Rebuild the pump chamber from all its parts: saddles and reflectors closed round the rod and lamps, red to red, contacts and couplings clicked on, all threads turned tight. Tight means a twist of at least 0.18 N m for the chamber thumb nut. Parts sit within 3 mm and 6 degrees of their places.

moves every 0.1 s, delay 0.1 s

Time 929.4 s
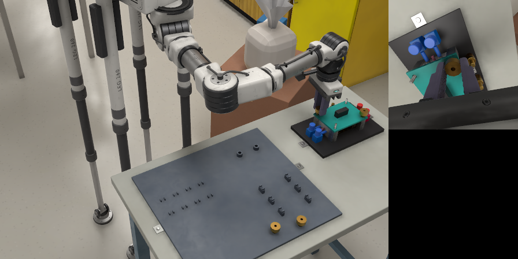C542 R595743541500600500466499594023e517692499

hold
R500500500500523500500
R500500500500546500500e500498500
R500500500500558500500
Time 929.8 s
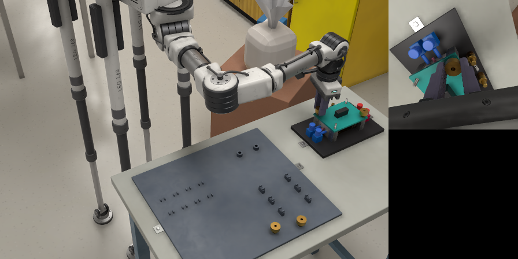C542 R595743541500600501496499600023e517692499

R500500500500559500500e499494500
R500500500500559500500
R500500500500559500500e499494500
R500500500500559500500
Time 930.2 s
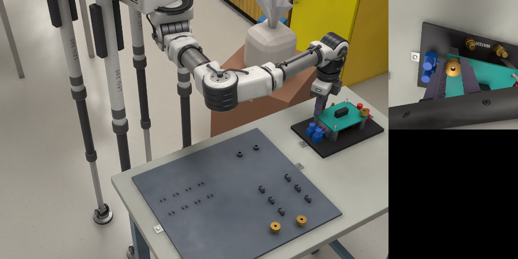C542 R595743541500600501571500570023e516690499

R500500500500559500500e499493500
R500500500500559500500
R500500500500559500500
R501500500500560500500e501495501
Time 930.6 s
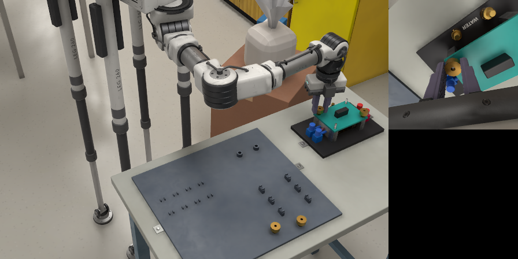C542 R595743541500600501600500495023e516689499

R501500500499560500500
R501500500499559500500e500490501
R501500500500559500500
R501500500500559500500e500492501
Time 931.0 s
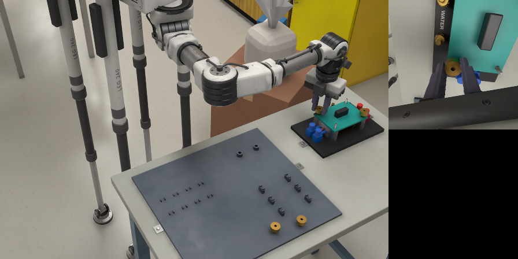C542 R595743541500600501564501423023e516686499

R501500500500559500500
R501500500500559500500e499490501
R501500500500560500500
R501500500500560500500
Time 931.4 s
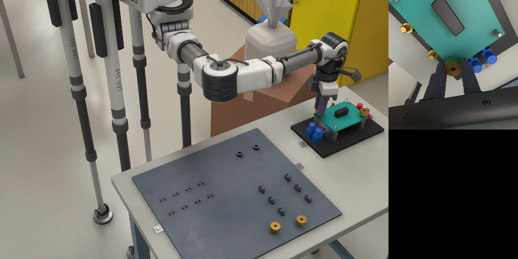C542 R595743541500600501487501401024e516683499

R500500500500483500500e501503500
R499500500500460500500
hold
hold
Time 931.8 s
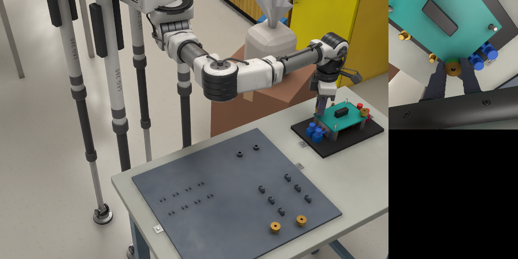C542 R595743541500600501500501400024e516684499

hold
R500500500500503500490
R500500500500506500500
hold
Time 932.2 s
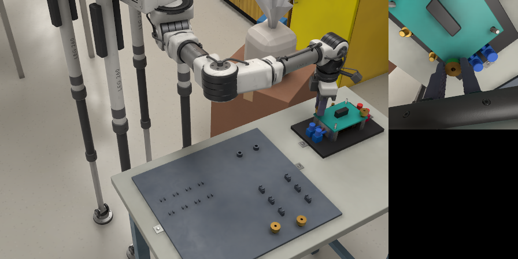C542 R595743541500600501498501400024e516684499

hold
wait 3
R500500500500502500511
hold
hold
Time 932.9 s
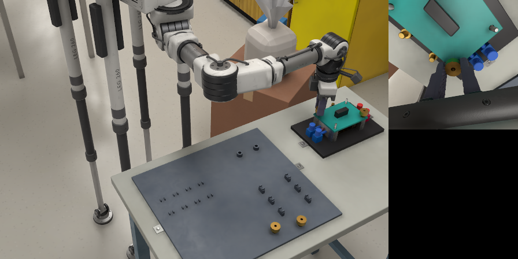C542 R595743541500600501496501400023e516684499

hold
hold
hold
R499493499500499500500
R498480497500498500500
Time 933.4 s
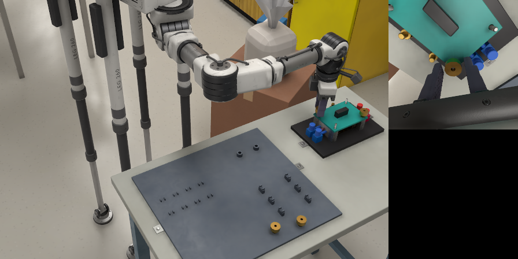C542 R595743541500600501495501400034e516683499

R494477488500494500504e490488498
R488485473500488500500e478493493
R483496460500483500500e471501490
R481502456500481500500e468507489
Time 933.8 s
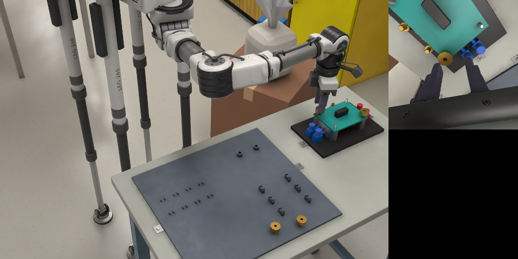C542 R592736534500600501507501400038e508681497

R481504456500480500500e471508491
R481505456500480500500e471509492
R481505456499481500500e473506494
R481505456499481500500e474506495
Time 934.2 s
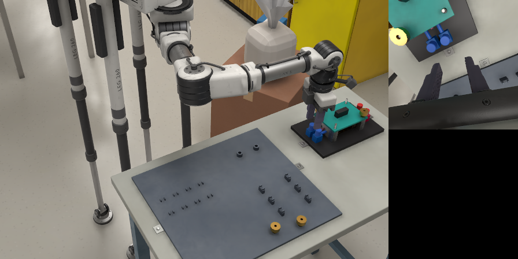C542 R584737516500600501534501406038e496684493

R481506457500481501500e475507496
R481506457500480501500e477507497
R481505456500480500500e478505498
R481504456499481500500
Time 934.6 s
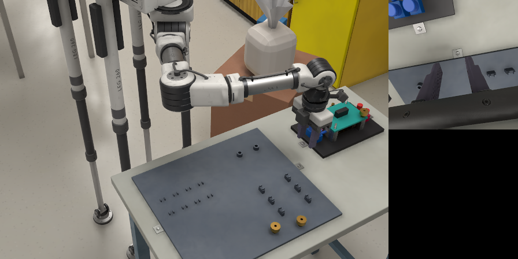C542 R576740498500600501558501419038e486687492

R480505456499481500500
R481505457500480500500
R481505456500480500500e485503500
R481505456500481500500
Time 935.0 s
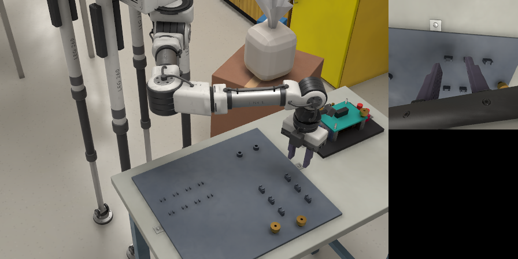C542 R569741480500600501578500438038e479689492

R481505456499481500500
R481505457500481500500
R481505457500480500500e495503500
R481505457500480500500e498500500
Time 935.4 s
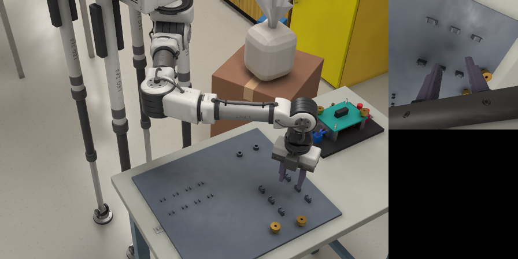C542 R561743463500600501592500461038e476691492

R481505456499481500500
R481505456499481500500
R483508462499482500500
R488514474500484500500
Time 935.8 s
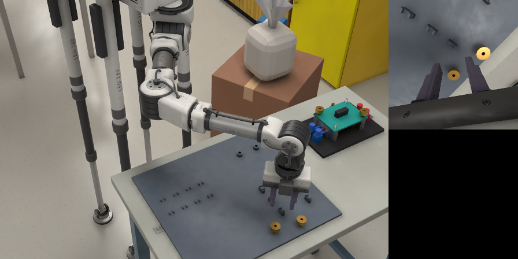C542 R553746445500600501599500487038e477693491

R494515486500488500500
R498509494
hold
hold
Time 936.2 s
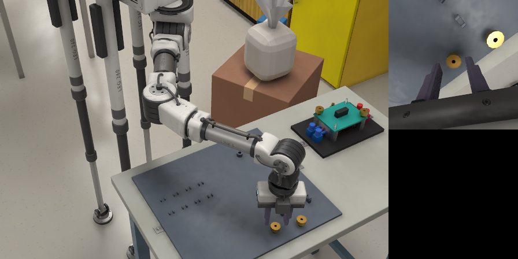C542 R551750439500600501600500501038e477695491

hold
R500506500
R500513500e500503500
R501516500500501500500
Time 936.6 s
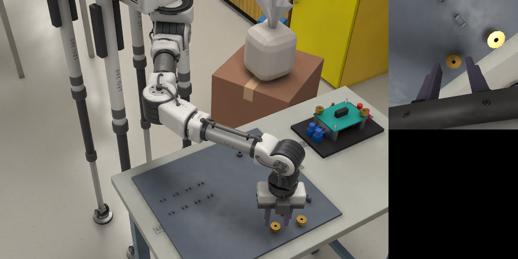C542 R551752439500600501600500500038e477696491

R501514500
R500509501
R500503500
hold
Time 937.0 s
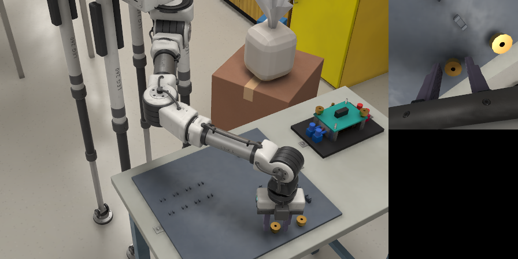C542 R551756439500600501600500500038e477698491

R500500500499500500462
hold
R500500500500500500500
hold
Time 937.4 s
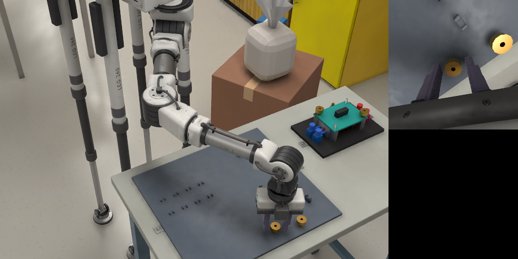C542 R551756439500600500600500500025e477698491

hold
hold
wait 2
R501487502500499500500
R503475505500496500500
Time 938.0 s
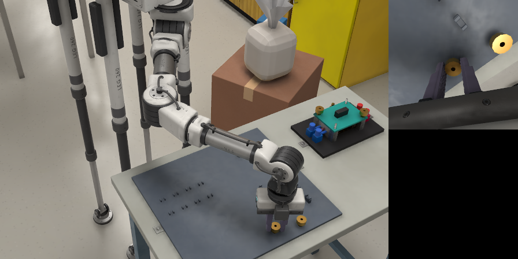C542 R551755439500600500600500500024e477697491

R510473515500490500500
R517481527500484500500e501488500
R522488534500481500500
R523491536500480500500
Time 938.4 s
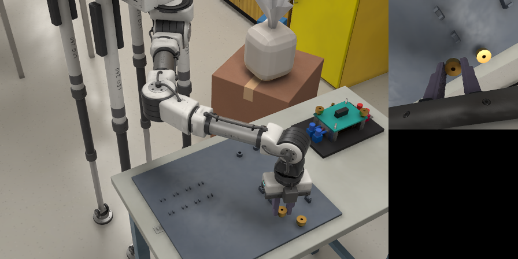C542 R557746449500600500598500519024e477692491

R523493537500480500500
R523494537500481500500e508496500
R523494536501481500500e511494500
R523493536501481500500
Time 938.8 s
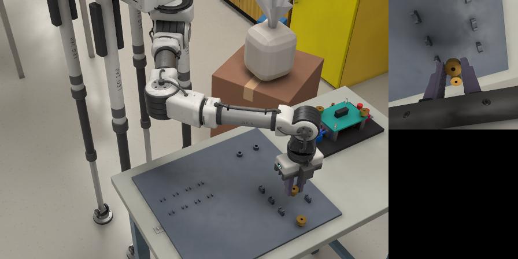C542 R566744464500600500589500545024e480691491

R523493537500480500500
R523494537500480500500
R524493536500481500500
R523493536500481500500e520496501
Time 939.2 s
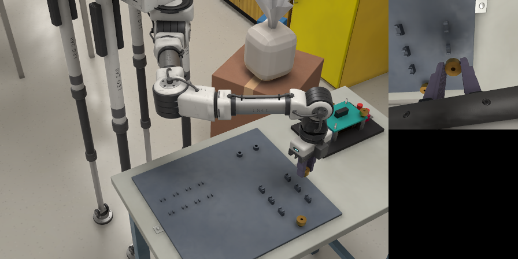C542 R576741479501600500573500568024e487691492

R523494537500480500500e520494502
R523494537500480500500e522493503
R523494537501481500500
R523492536501481500500
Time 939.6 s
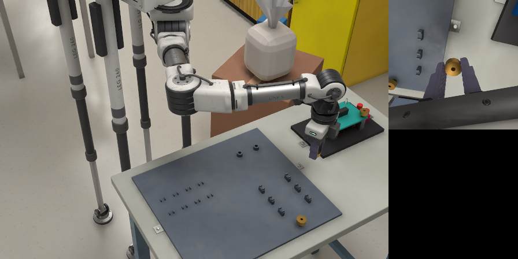C542 R585738494500600500551500586024e495689493

R523493537500481500500
R523493537500481500500e526496506
R524494537500480500500e526495507
R523494536500480499500e527495508
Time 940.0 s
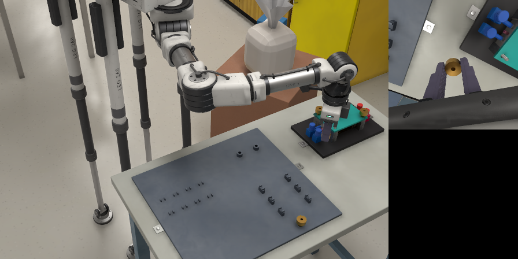C542 R594735509500600500526500597024e506687495

R523494536500481499500e527498509
R522494535500481500500e526497510
R518502528500483500500
R513510520500486500500
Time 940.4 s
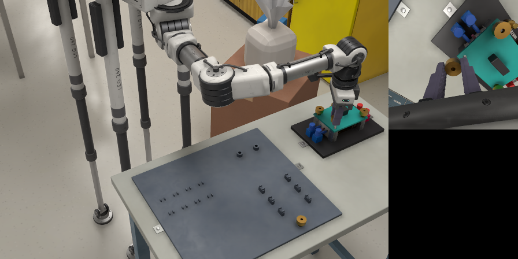C542 R603734522501600500499500600024e516686499

R506510510501492500500
R502504503
hold
hold
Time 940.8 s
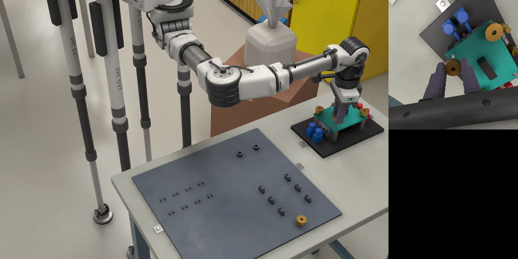C542 R605737525501600501492499600024e518688500

R500501500
R500503500
R500505500
R500505500
R500505500
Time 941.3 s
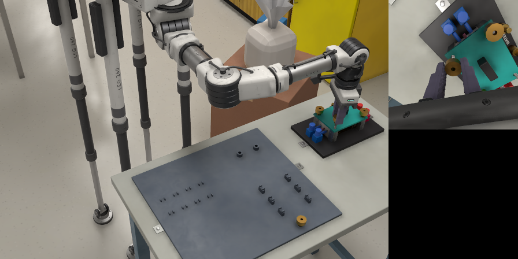C542 R605738525501600501492499600024e518689500

R500505500
R500505500
R500505500
R500505500
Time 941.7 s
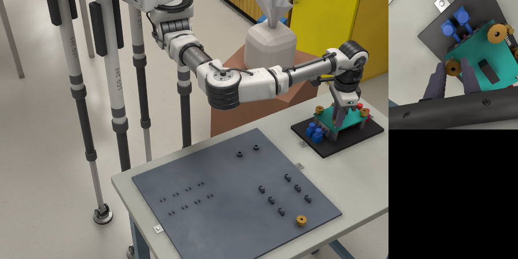C542 R605740525501600501492499600024e518691499

R500505500
R500504500
hold
hold
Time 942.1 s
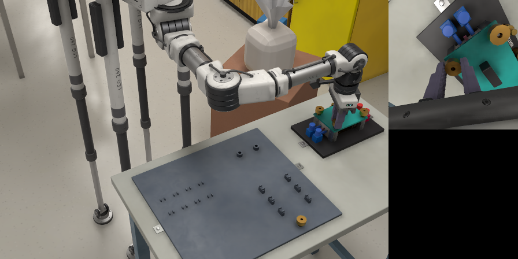C542 R605742525501600501493499600024e518691499

R500501500500522500506e500497500
R500501500500545500500
R500501500500557500500e499495500
R500501500500558500500
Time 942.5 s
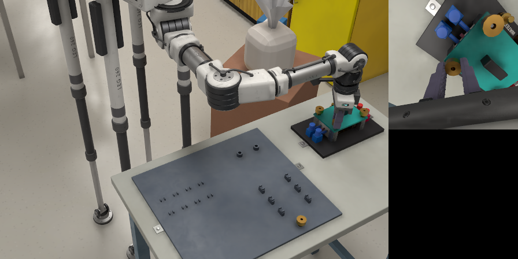C542 R605742525501600500532500595024e518690499

R500501500501559500500e499496500
R500501500501559500500
R500501501501558500500e499496500
R500501501501558500500
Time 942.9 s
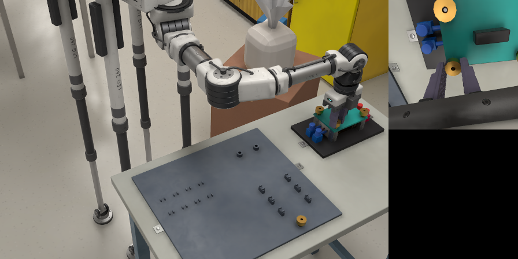C542 R605742525501600500591499541024e518689500

R500501501501559500500
R500501501501559500500e500498500
R500501501501558500500
R500501501500558500500e499496500
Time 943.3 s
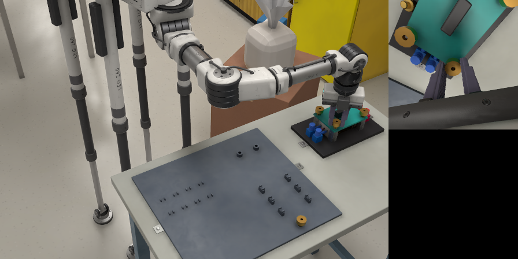C542 R605742525500600500592500461024e518688500

R500501500500559500500
R500501500501559500500e499496500
R500501500501559500500
R500501500500558500500e498494500
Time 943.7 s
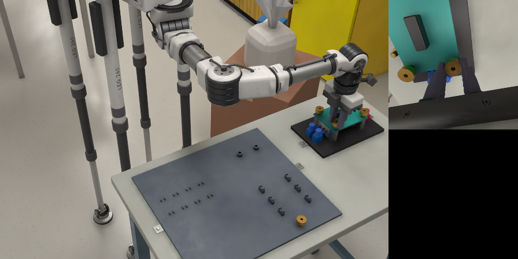C542 R605742525500600501534501406024e518686500

R500501500500558500500
R501501500500559500500e498496500
R501501500501559500500e498495500
R501501500500559499500
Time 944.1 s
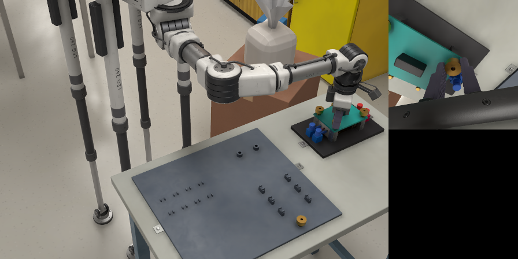C542 R605742525500600501454500411024e518684500

R500501500500559499500e499495500
R500501500501558500500
R500501500501558500500e500493501
R500501500500559500500
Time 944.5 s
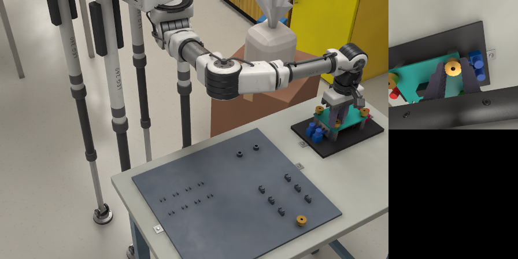C542 R605742525500600501404500473024e518682500

R500501500500559500500e499492501
R500501500500559499510
R500501499500558499500e499492501
R500501499500554500500
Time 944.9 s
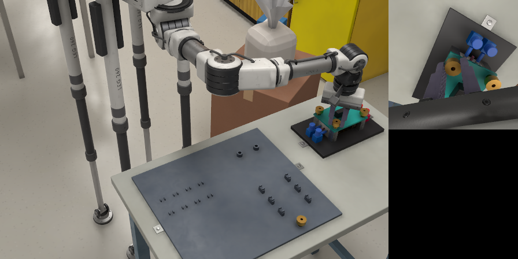C542 R605742525501600500415500553024e518679501

R500501500500536500500
hold
hold
hold
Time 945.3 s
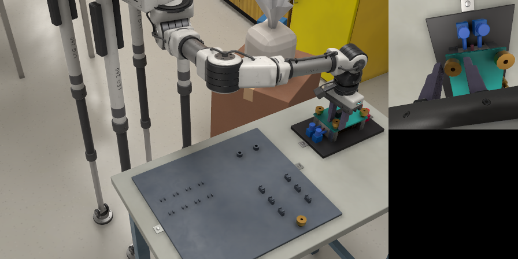C542 R605742525501600500444500583034e518678501

R500500499500500500500
hold
R500500500
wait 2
R500500500500477500500e500500500
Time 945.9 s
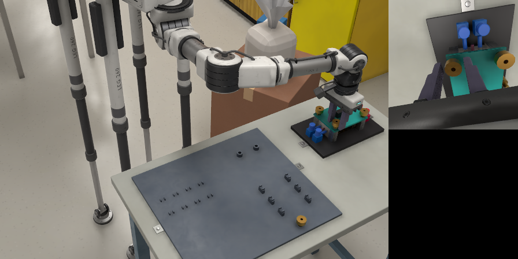C542 R605742525501600500444500583034e518678501

R500500500500454500500
R500500500500442500500e499508498
R500500500500441500500
R500500500500440500500e500506499
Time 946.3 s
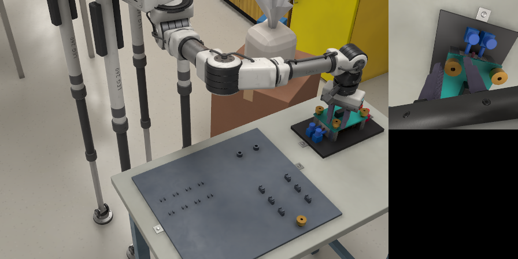C542 R605742525501600501406500535034e518681500

R500500500500440500500
R500500500499441500500e502505500
R500500500499441500500
R500500500500441500500e502505500
